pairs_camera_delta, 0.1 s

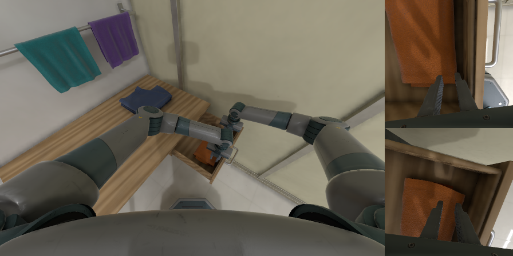R 230 50 898, -5 56 83, 87 42 -23, 26. L 137 190 801, -5 56 83, 88 42 -23, 26. Base. Head 0 54. Camera 1483, 0 -58 -82

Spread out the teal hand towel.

R: position x=-2 y=-13 z=-21 rotation rx=-0.1 ry=+0.5 rz=+0.9 grip=+6 | L: position x=-6 y=-15 z=-20 rotation rx=-0.1 ry=+0.8 rz=+1.3 grip=+6 | base forward=+0 left=+0 turn_left=+0.0 | head pan=+0.0 tilt=-0.1
